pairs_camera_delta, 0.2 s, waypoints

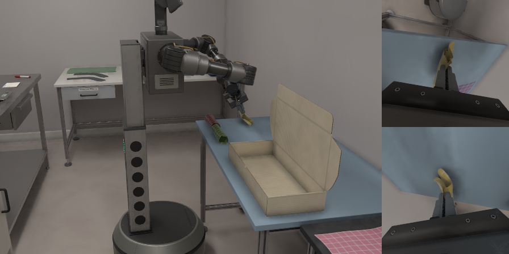R 312 -96 2304, 39 68 62, -88 48 2, 3. L 301 -120 2374, 47 86 20, 88 -47 -2, 3. Base. Camera 776, -1 -94 -34

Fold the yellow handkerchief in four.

R: position x=-20 y=+10 z=+0 rotation rx=-0.2 ry=-0.2 rz=+0.6 grip=+1 | L: position x=-20 y=+10 z=+1 rotation rx=-0.3 ry=-0.2 rz=+0.6 grip=+1 | base forward=+0 left=+0 turn_left=+0.0
